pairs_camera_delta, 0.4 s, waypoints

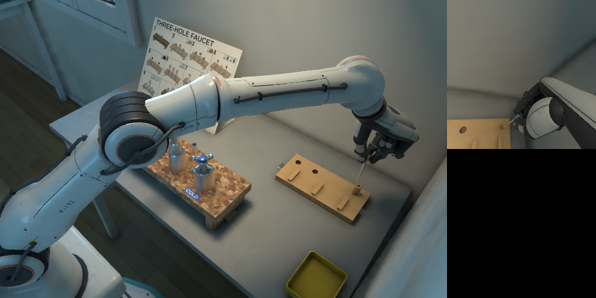R 368 15 836, 0 72 70, 95 -23 23, 5, tips 21 53 176, 34 81 178, 9 78 178, -14 60 81, -31 59 73. Base. Camera 777, -1 -71 -70

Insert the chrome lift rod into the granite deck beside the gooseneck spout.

position x=-62 y=-24 z=-2 rotation rx=+0.4 ry=-10.8 rz=-10.4 grip=-5 thumb thumb_x=+0 thumb_y=+9 thumb_z=-3 index index_x=-1 index_y=-5 index_z=-2 middle middle_x=+0 middle_y=-5 middle_z=-2 ring ring_x=+0 ring_y=+2 ring_z=-1 little little_x=+0 little_y=+0 little_z=-1 | base forward=+0 left=+0 turn_left=+0.0
